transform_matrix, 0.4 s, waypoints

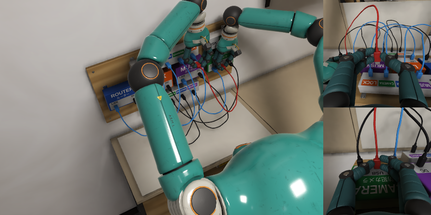R 584 -212 240, 10 5 -99, -3 100 4, 10, tips 0 -14 144, 12 13 146, -12 13 145. L 503 -41 372, 3 -6 -100, 7 100 -6, 11, tips 0 15 145, 12 -14 146, -12 -13 146. Base. Camera -198 363 980, 66 -23 -71, -42 -90 -11
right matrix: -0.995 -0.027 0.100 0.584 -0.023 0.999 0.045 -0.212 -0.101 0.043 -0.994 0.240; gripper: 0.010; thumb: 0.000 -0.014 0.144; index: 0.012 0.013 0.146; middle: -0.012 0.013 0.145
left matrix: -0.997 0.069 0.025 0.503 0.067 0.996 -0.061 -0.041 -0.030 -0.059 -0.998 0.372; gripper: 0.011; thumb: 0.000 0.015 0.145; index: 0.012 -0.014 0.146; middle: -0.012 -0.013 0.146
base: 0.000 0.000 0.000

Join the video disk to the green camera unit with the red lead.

right matrix: -0.995 -0.027 0.094 0.585 -0.023 0.999 0.040 -0.212 -0.095 0.038 -0.995 0.239; gripper: 0.015; thumb: 0.000 -0.016 0.144; index: 0.012 0.016 0.146; middle: -0.012 0.016 0.146
left matrix: -0.997 0.069 0.026 0.503 0.067 0.996 -0.061 -0.041 -0.030 -0.059 -0.998 0.372; gripper: 0.000; thumb: 0.000 0.002 0.140; index: 0.012 -0.004 0.142; middle: -0.012 -0.003 0.142
